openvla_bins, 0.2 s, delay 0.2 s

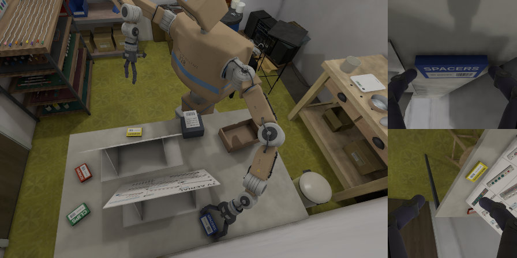R -345 -275 1026, -18 85 50, 60 50 -62, 77, tips 0 -47 146, 0 46 147. L 71 433 862, -62 65 44, 49 76 -42, 101, tips 0 59 146, 0 -59 146. Base. Camera 973, 6 -52 -85

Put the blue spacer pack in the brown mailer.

128 128 128 128 128 128 155 128 128 128 128 128 128 128 128 128 128 128 128 190 128 122 128 128 132 128 128 128 128
